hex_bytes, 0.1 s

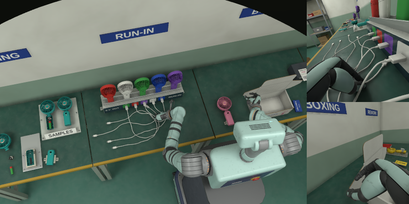R 605 1639 777, -41 62 67, 85 1 52, 14, tips 13 21 105, 13 58 105, 6 37 62. L 65 1882 741, -24 86 44, 87 -1 49, 0, tips 13 -34 105, 14 -44 106, 5 -37 62. Base. Camera 1894, 2 91 41, 100 -2 0

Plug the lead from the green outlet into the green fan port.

800800800800800800D328008008008008008008008008008057FE7DF8107F4829FFF80087C7F77EB778802800800800800800800
